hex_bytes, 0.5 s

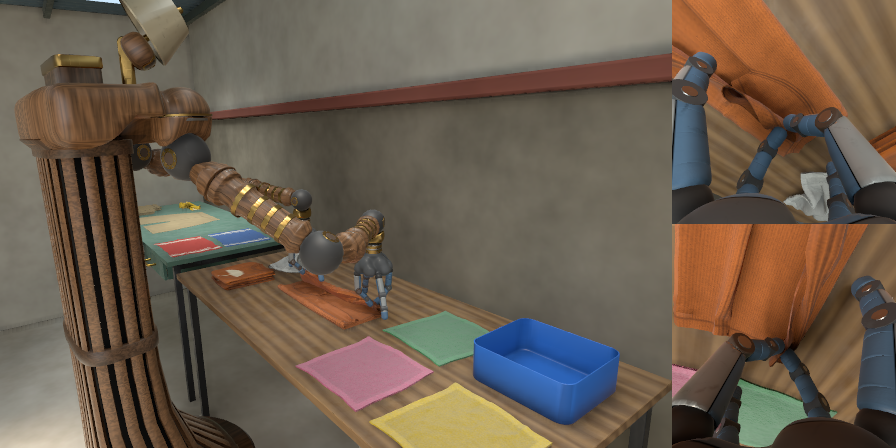R 110 601 1444, 0 100 0, 98 0 21, 0, tips 0 -13 177, 116 0 177, 0 6 174, -115 0 177. L -141 559 1685, 0 100 0, -82 0 -57, 0, tips 0 12 175, 116 0 177, 0 -8 173, -116 0 177. Base. Camera 649, -1 22 98, 100 4 0

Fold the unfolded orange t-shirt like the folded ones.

7DF7B48368018056ECFFF8008008008008008008008008008008008007FB8CB962800800800FFF800800800800800800800800800800800800800800800
